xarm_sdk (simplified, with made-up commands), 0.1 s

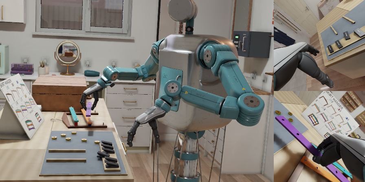R 379 -413 108, 4 1 -100, 97 -22 4, 18, tips 17 32 123, 21 66 126, 5 65 125. L 380 291 125, 0 0 -100, -100 0 0, 96, tips 15 12 123, 21 -106 124, 4 -106 125. Base. Camera 983 1526 530, -41 -90 -15, -91 41 5
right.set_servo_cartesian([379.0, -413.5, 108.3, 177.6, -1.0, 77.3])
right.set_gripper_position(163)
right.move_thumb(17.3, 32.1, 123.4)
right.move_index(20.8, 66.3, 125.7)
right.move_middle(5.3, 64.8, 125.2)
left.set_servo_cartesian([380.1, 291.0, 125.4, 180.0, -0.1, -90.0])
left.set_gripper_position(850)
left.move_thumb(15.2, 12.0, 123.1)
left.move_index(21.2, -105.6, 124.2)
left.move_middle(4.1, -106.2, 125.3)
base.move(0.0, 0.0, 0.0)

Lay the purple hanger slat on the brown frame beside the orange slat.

right.set_servo_cartesian([341.8, -459.1, 105.6, 177.2, -0.7, 80.0])
right.set_gripper_position(32)
right.move_thumb(17.7, 49.2, 117.3)
right.move_index(20.4, 58.3, 123.6)
right.move_middle(5.4, 56.1, 121.6)
left.set_servo_cartesian([379.8, 291.2, 125.5, 180.0, 0.0, -90.0])
base.move(0.1, 0.1, 0.0)
